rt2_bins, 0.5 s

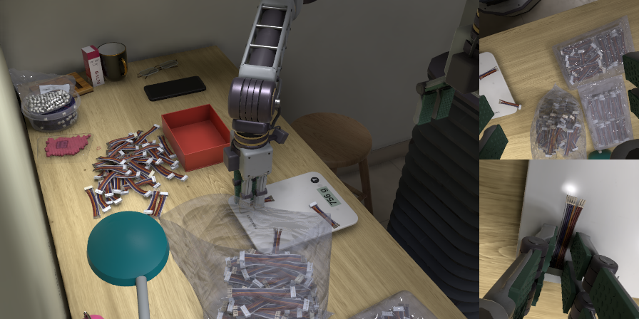R 624 -105 786, 1 0 -100, 7 100 0, 17. L 486 221 1104, 0 0 -100, 0 100 0, 112. Camera 960 575 1496, -33 -71 -63, -91 41 1

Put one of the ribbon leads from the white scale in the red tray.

0 131 93 176 128 128 130 240 128 128 128 128 128 128 0
